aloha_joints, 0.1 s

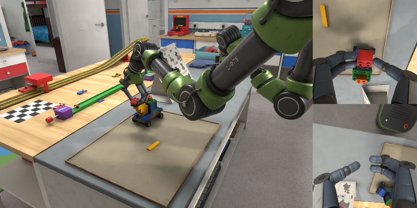R joints 12 -2 135 -35 -106 -139, 402 -349 167, 0 0 -100, -34 94 0, 19, tips 0 -19 129, 12 17 130, -12 17 131. L joints -26 35 74 -16 -73 -155, 676 -34 132, -1 0 -100, 100 -1 -1, 32, tips 0 25 130, 12 -24 131, -12 -25 130. Torso joints 583. Base. Camera 67 653 533, 53 -74 -41, -82 -58 -3
[-0.449, 0.613, 1.293, -0.283, -1.275, -2.708, 0.25, 0.000, 0.025, 0.130, 0.012, -0.024, 0.131, -0.012, -0.025, 0.130, 0.205, -0.040, 2.350, -0.603, -1.842, -2.423, 0.15, 0.000, -0.019, 0.129, 0.012, 0.017, 0.130, -0.012, 0.017, 0.131, 0.583, 0.000, 0.000, 0.000]

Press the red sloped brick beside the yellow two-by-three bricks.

[-0.448, 0.634, 1.347, -0.276, -1.347, -2.730, 0.32, 0.000, 0.029, 0.130, 0.012, -0.028, 0.131, -0.012, -0.028, 0.130, 0.205, -0.040, 2.350, -0.603, -1.842, -2.423, 0.15, 0.000, -0.018, 0.130, 0.012, 0.018, 0.131, -0.012, 0.017, 0.131, 0.584, 0.000, 0.000, 0.000]
